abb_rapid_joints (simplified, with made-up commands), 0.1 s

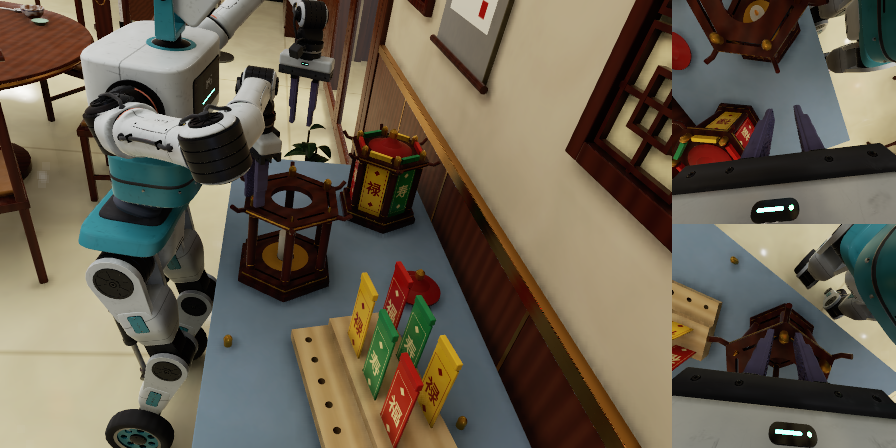R joints 111 42 -92 135 -71 86 56, 286 -130 249, 1 1 -100, -60 80 1, 35. L joints 142 38 -118 118 -52 80 149, 350 150 328, 0 0 -100, -99 13 0, 35. Torso joints 384. Base. Camera 431 -1027 834, 4 82 -57, 99 5 15
T_ROB_R: MoveAbsJ [111.2,42.0,-92.5,135.3,-71.0,86.4,55.6], v10, fine, tool0;
T_ROB_R: g_MoveTo 34.5;
T_ROB_L: MoveAbsJ [141.8,37.9,-117.8,117.7,-51.7,80.3,149.0], v10, fine, tool0;
T_ROB_L: g_MoveTo 34.5;
Set_torso [384.5];
Set_base [0.0,0.0,0.0];

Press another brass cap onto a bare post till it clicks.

T_ROB_R: MoveAbsJ [114.4,44.1,-88.5,133.1,-65.0,90.6,52.1], v300, fine, tool0;
T_ROB_L: MoveAbsJ [141.8,37.7,-117.8,117.6,-51.7,80.3,149.0], v10, fine, tool0;
Set_base [0.0,-0.1,0.0];
